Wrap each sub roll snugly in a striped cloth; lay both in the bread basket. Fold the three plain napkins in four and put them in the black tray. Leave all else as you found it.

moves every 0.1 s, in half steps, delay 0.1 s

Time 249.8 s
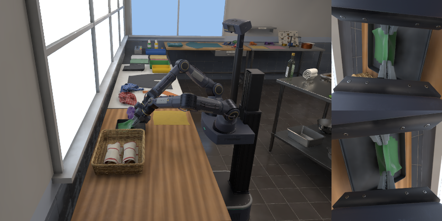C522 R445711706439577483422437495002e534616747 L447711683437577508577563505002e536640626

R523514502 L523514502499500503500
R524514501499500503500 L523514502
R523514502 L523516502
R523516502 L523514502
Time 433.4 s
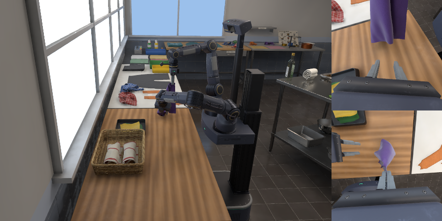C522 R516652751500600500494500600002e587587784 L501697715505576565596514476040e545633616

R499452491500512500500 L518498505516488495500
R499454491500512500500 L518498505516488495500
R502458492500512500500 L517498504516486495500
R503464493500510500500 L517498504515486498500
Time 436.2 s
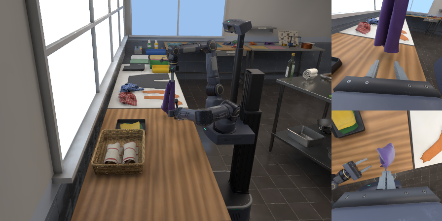C522 R515647748500600500509500600002e586586783 L516699719478537590597500524043e556652597

hold
hold
hold
hold
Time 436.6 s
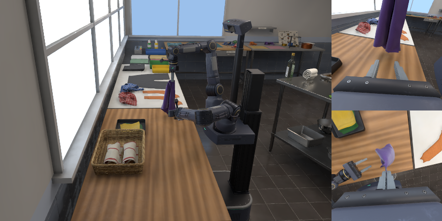C522 R515647748500600500509500600002e586586783 L516699719478537590597500524043e556652597

hold
hold
hold
hold
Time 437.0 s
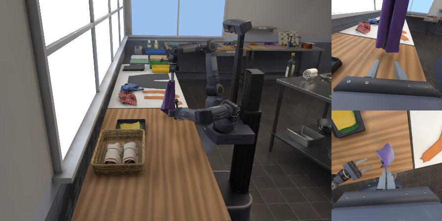C522 R515647748500600500509500600002e586586783 L516699719478537590597500524043e556652597

hold
hold
hold
hold
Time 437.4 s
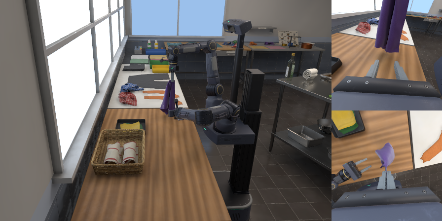C522 R515647748500600500509500600002e586586783 L516699719478537590597500524043e556652597

hold
hold
hold
hold
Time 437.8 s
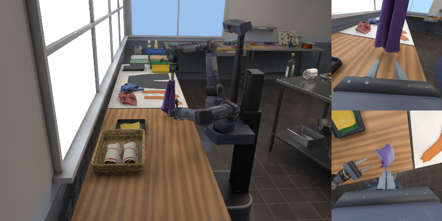C522 R515647748500600500509500600002e586586783 L516699719478537590597500524043e556652597

hold
hold
hold
hold
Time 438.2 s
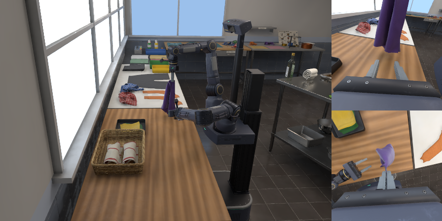C522 R515647748500600500509500600002e586586783 L516699719478537590597500524043e556652597

hold
hold
hold
hold
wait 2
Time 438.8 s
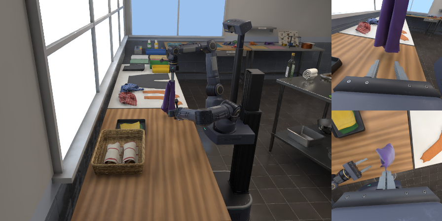C522 R515647748500600500509500600002e586586783 L516699719478537590597500524043e556652597

hold
hold
hold
hold
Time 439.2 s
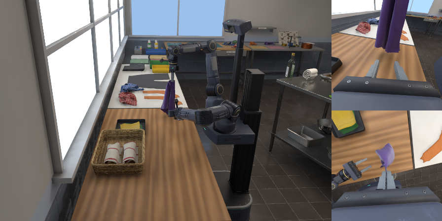C522 R515647748500600500509500600002e586586783 L516699719478537590597500524043e556652597

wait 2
R497500499500502500500 L501500502500496500500
R494500499500504500500 L499500503500494500500
R489500498500506500500 L499500503500492500500
R485498495500506500500 L497500502500490500500
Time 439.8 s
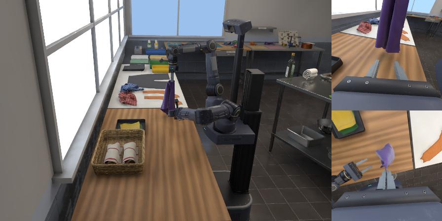C522 R514648748500600500511500599002e584586782 L515699719475537589596500527043e555650598

R481498493500508500500 L496500505500488500500
R481498493500508500500 L496502505500486500500
R479498492501510502500 L496502505500486500500
R479500492501510502500 L495502503500486500500
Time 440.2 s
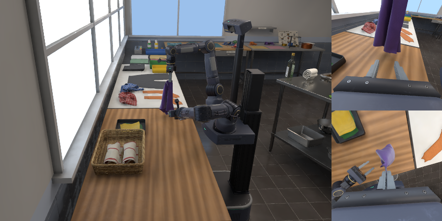C522 R510647746500600500517500599002e580587779 L514700720467537587593500536043e553645601

R479500492498510501500 L495500503500486500500
R479498492498508501500e482500479 L495500503498484501500
R478498495500508500500 L496502505498484501500
R479498492500510500500 L496502505500486500500
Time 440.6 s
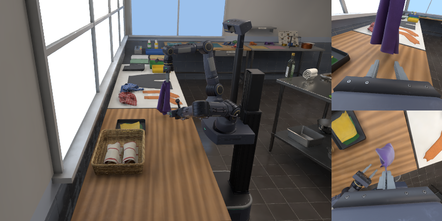C522 R504647745500600500523500597002e576587775 L513700721457537582589500546043e551640606

R479498492500510500500 L495502503500486500500
R479498492501510502500 L497500502500486500500
R480500494501508502500 L498500504500486500500
R479498492500510500500 L495502503500484500500
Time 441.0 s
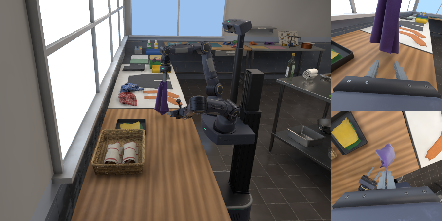C522 R499647743500600501531500595002e572588771 L512701721449537578584500555043e548637611

R479498492500510500500 L495502503500484500500
R479500492500510500500 L495502503500486500500
R480498494498508501500 L497502502498486501500
R478498495498508501500 L497500502498486501500
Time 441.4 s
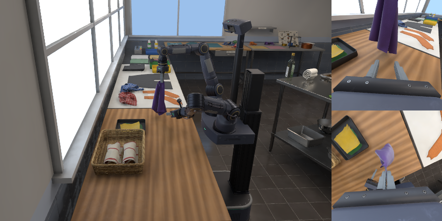C522 R494647741500600501537499593002e568589768 L510701722441537572577500564043e544635616

R480498494500510500500 L496500505500486500500
R479500492500510500500 L495502503500486500500
R477500491500510500500 L497502502500484500500
R479498492500508500500 L497502502500484500500
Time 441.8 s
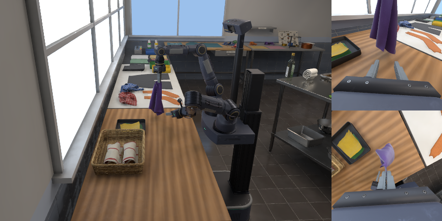C522 R489647740500600500543500590002e563591764 L509702722434537565570500572043e541635622

R482498495501508502500 L498502504500486500500
R485498495501508502500 L497500502500486500500
R490498495500506500500 L497500502500486500500
R493498497 L497502502500486500500
